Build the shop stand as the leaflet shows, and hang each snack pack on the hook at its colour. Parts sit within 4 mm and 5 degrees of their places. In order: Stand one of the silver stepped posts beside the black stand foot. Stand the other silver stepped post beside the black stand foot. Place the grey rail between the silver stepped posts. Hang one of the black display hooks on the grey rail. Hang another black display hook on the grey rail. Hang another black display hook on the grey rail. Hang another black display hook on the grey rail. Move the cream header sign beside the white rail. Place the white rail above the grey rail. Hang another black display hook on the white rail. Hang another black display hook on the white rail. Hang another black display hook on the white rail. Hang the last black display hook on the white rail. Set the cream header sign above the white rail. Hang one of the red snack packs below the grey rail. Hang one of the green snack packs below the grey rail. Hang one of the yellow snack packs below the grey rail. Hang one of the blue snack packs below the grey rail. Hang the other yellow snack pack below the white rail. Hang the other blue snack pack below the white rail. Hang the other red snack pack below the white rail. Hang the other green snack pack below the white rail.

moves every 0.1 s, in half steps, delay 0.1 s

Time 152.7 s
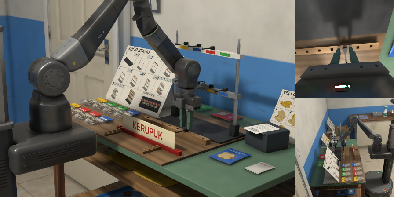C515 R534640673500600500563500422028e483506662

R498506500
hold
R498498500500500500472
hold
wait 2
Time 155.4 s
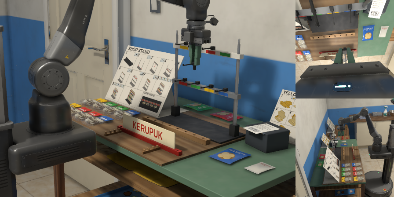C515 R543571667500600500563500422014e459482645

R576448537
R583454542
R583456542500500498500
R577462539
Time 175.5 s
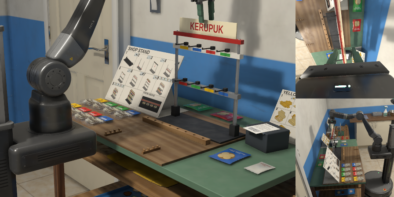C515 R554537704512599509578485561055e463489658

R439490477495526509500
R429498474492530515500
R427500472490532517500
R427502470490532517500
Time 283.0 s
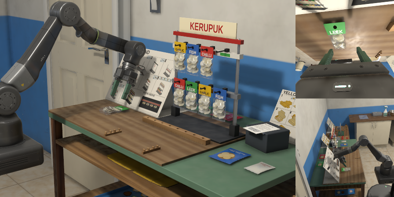C515 R459632752462587468563499423076e410536731

R477526517495502507500
R489516505
hold
hold
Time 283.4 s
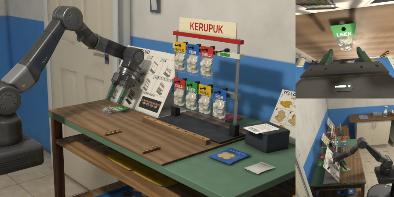C515 R456636755459585466563499422076e411539734

hold
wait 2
R502500498
hold
hold
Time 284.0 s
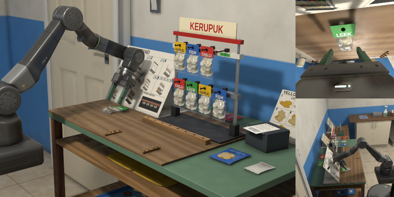C515 R457636755459585467563499422076e411539734

hold
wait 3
R498504498
R498510498
R498520498500498502500
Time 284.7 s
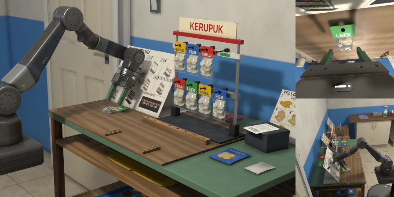C515 R457637754459585467563499422076e411539734

R500530498
R500536498
R498532498
R498522498
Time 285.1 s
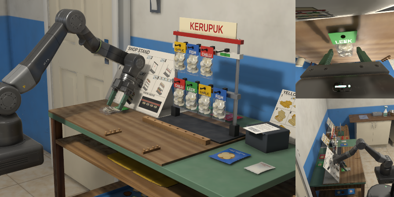C515 R457644754459584466563500423076e414543737

R498512500
R498504500
hold
R500498498500500498484
hold
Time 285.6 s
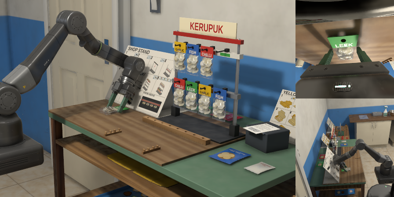C515 R457646754459585466563500423076e414544737

R498500500
R498500500
hold
R498498500500500500495
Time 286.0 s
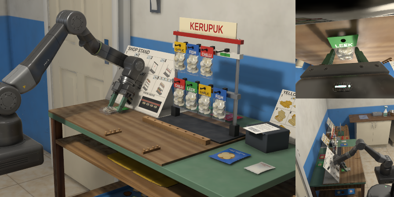C515 R457646754459585466563499423063e414544737

hold
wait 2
R500490498
R501480496
R507466491502500498500
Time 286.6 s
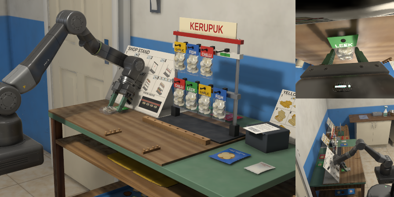C515 R457645754460585466564499423063e413543736

R517456482507500493500
R535452466512500486500
R551454451515500480500
R563456438519500476500
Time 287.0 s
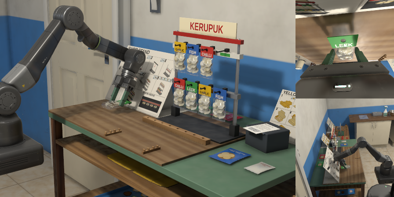C515 R463636749466590472563500423063e411535728

R570456433522500473500
R572454431522500473500
R572454431522500473500
R572456431522500473500
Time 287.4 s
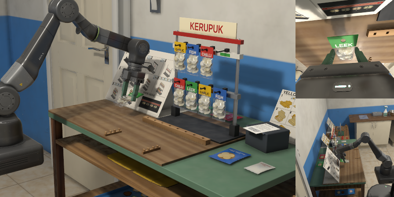C515 R477627736482597485563500423063e409528717

R572454433522500471500
R572454433522500471500
R572452433522500471500
R572452433522500473500
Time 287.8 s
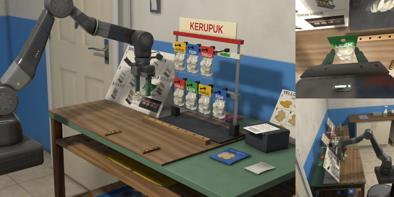C515 R493618721503600503563500423063e407523704

R572450433522500473500
R572450433522500473500
R572450431522502471500
R572450433522502471500
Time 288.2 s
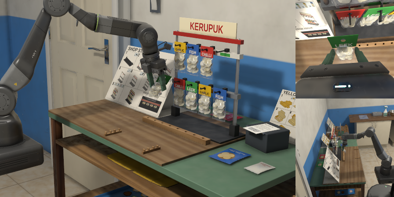C515 R511606705525594522564501423063e408521691

R570450433522500473500
R570450433522500473500
R570448433522500471500
R568446433522500471500
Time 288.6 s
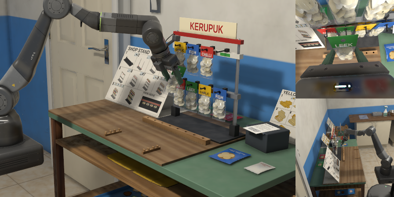C515 R526597692542584535563501423063e412523684

R568446431522500473500
R568446431522500473500
R568446435522500471500
R562450444520502474500
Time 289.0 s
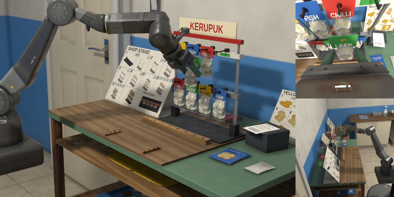C515 R542585676557567547564500423063e419528673

R558460460517502480500
R549474485510500485500
R538486505505500493500
R522492513503500496500
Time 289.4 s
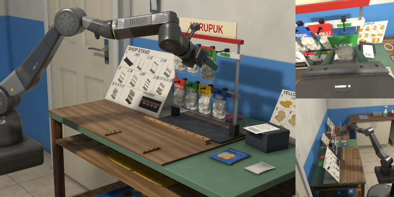C515 R555577668566552554563500423063e427537666

R512496512
hold
R500498502
hold
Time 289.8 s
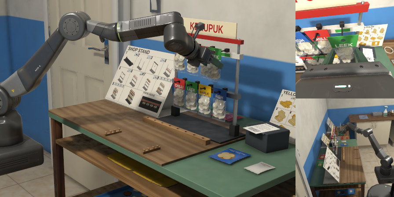C515 R559577670567550555563500423063e430540666

hold
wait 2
R495496503
R494496503
hold
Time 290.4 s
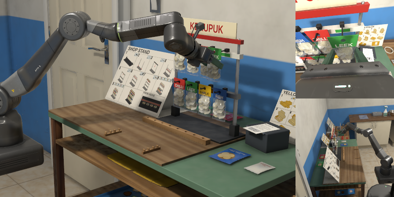C515 R559576670567550555563500423063e430539667

hold
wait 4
R498498502500500502500
R501500504498500502500
R507502509496502501500
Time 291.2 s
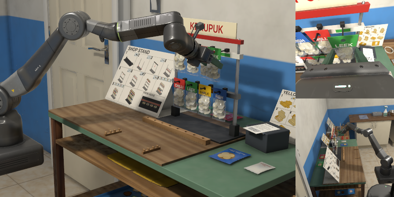C515 R559577670566551555563500423063e430540667

R512500512498502502500
R516498516
R518500517
R518498517
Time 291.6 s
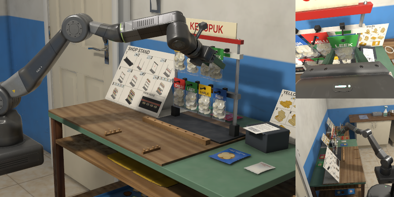C515 R563577673566552554563500422063e434543669

R516498516500500498500
R512500514503500496500
R509498509
hold
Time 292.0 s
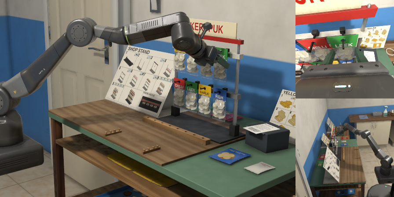C515 R566578676567551554563500422063e436546670

hold
hold
hold
R498498500
hold
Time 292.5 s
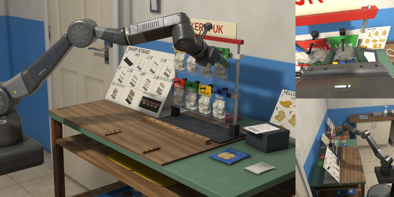C515 R567577676567551554563500422063e436547670

hold
hold
R496500501
hold
R498502502
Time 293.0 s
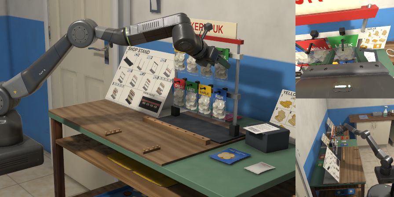C515 R567578677567551554563500422063e436547670

R498502500500500500510
R496500499500500500504
hold
hold
